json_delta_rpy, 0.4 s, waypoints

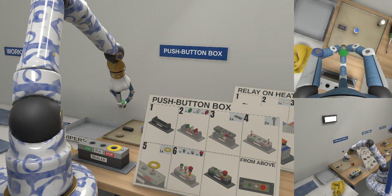R 631 57 184, 50 9 -86, -22 -95 -23, 22, tips 0 -17 146, 16 10 146, -18 11 146. Base. Camera -391 -416 468, 92 33 -23, 34 -94 3

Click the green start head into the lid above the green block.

{"arm": {"position": {"x": -60.6, "y": 15.0, "z": 13.0}, "rotation": {"roll": 4.2, "pitch": 1.3, "yaw": -15.3}, "grip": 0.05, "thumb": {"thumb_x": 0.0, "thumb_y": 28.0, "thumb_z": -17.5}, "index": {"index_x": -33.7, "index_y": -17.9, "index_z": -26.0}, "middle": {"middle_x": 34.4, "middle_y": -21.7, "middle_z": -28.0}}, "base": {"forward": -0.2, "left": -0.1, "turn_left": 0.0}}
